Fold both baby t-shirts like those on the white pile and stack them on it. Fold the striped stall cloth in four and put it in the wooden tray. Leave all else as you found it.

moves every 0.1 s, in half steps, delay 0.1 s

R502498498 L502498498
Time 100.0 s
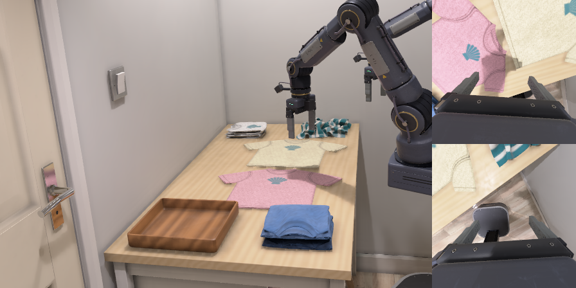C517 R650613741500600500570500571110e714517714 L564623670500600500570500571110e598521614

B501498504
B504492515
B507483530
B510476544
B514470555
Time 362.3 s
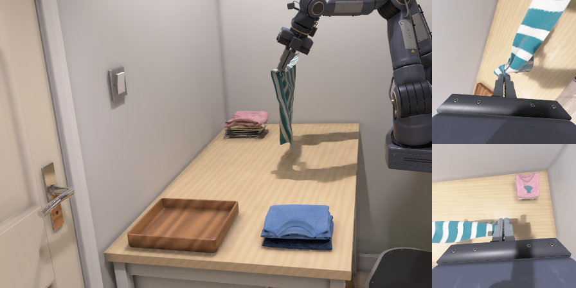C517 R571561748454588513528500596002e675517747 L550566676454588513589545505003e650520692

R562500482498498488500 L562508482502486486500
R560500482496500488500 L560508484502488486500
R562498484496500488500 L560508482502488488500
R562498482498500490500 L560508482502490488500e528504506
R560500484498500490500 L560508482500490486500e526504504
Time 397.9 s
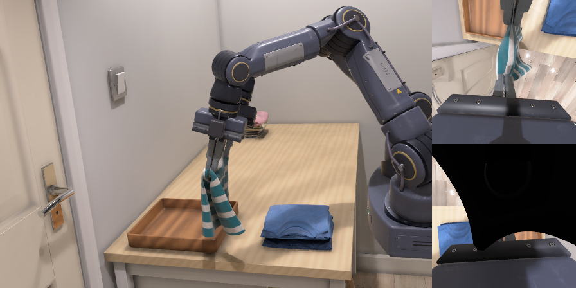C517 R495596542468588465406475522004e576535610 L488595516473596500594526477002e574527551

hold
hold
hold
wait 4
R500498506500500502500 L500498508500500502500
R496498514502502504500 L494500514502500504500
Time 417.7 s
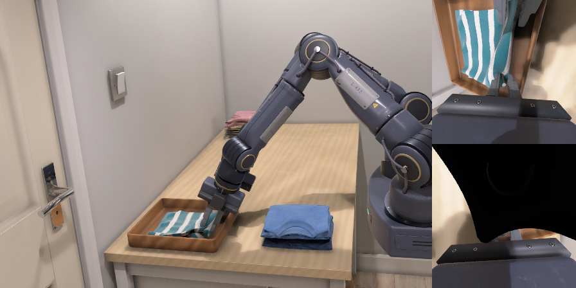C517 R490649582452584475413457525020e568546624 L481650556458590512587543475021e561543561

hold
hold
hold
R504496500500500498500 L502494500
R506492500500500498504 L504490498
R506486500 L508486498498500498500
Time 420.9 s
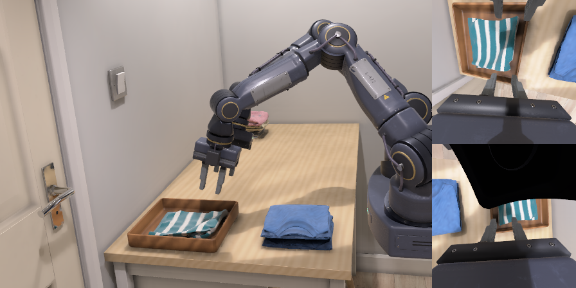C517 R495621582468591473407475526040e576539633 L486622553475597507593526473039e572537563

R558470506504500494509 L550468472500500496509
R560466506504500496500 L554466468500500496500
R562466504506500496509 L556466470498500496509
R562468504506500494500 L554466470498500496500
R562468506504500494510 L552466470498500494510
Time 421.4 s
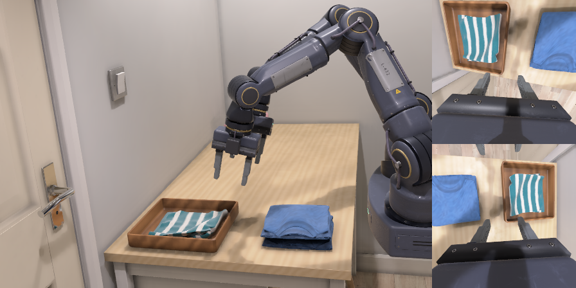C517 R511613583472593477406477525061e588529634 L500613545479598506594522473061e582529560

R562466506504500494500 L552466470
R560468504504500496507 L552468472500500496507
R554472502504500496500 L548472474500500496500
R548476504504500496500 L542474476498500496500e530482482
R532482504504500496500 L528482484e520488486
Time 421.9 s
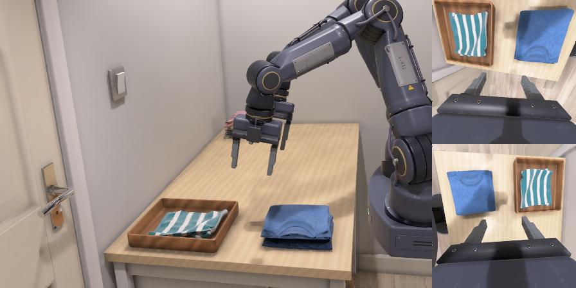C517 R527605584475595480405481525078e602522636 L513605537482598505594519473078e594522555

R520488500 L518488490
R510494500 L508494494500500498500
R504498500500500500503 L504498496500500498503
hold
hold
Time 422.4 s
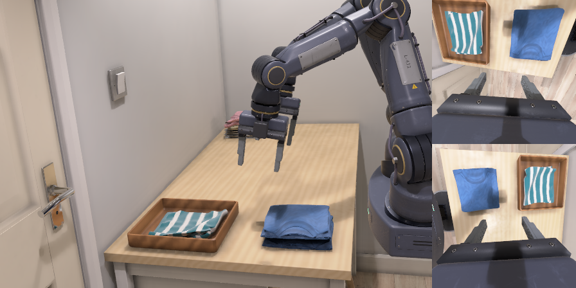C517 R530603585477596482405482525078e606520636 L516603536484599505595517473078e598520552

hold
L502498500500500500503
L502498500500500500503
L502498500500500500503
hold
hold
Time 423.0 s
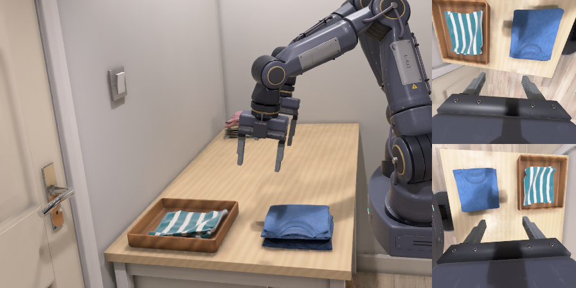C517 R530603585477596482405482525081e605520636 L516603536484599505595517473081e598521553

hold
hold
hold
hold
hold
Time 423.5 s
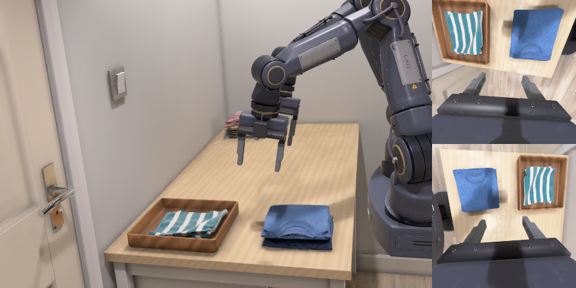C517 R530603585477596482405482525081e605520636 L516603536484599505595517473081e598521553

hold
hold
hold
hold
hold
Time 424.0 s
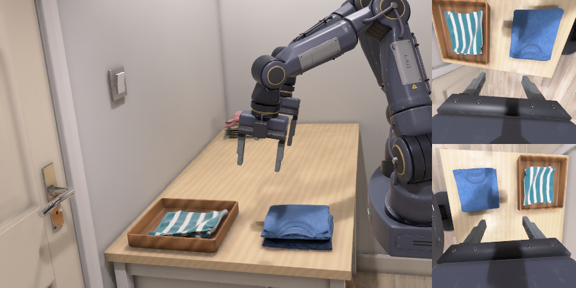C517 R530603585477596482405482525081e605520636 L516603536484599505595517473081e598521553

done
